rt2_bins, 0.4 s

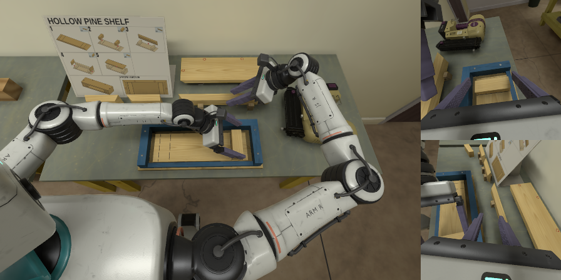R 527 -326 157, 22 61 -77, 94 -34 0, 45. L 384 -347 98, 0 -70 -71, -100 0 0, 120. Base. Camera 99 -227 738, 41 -2 -91, -3 -100 1

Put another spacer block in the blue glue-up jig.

0 128 128 128 128 128 128 165 130 140 142 128 128 137 0 128 128 128
